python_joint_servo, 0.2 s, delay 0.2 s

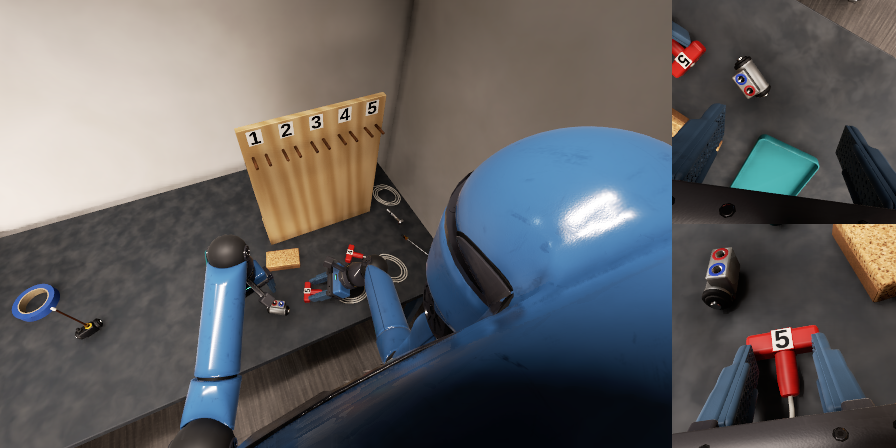R joints 33 -5 78 53 -74 80, 438 -243 28, 48 60 -64, 78 -63 0, 46. L joints -38 20 88 0 -108 38, 455 -74 181, 0 0 -100, 0 100 0, 94. Torso joints 803. Base. Camera 88 -46 919, 46 -37 -81, -63 -78 0
right.servo_j([0.569, -0.088, 1.353, 0.919, -1.292, 1.398])
right.gripper.move(0.046)
left.servo_j([-0.657, 0.355, 1.539, 0.000, -1.893, 0.657])
left.gripper.move(0.094)
torso.move(0.803)
base.move(0.000, 0.000, 0.000)

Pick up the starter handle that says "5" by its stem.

right.servo_j([0.567, -0.085, 1.337, 0.920, -1.281, 1.390])
right.gripper.move(0.006)
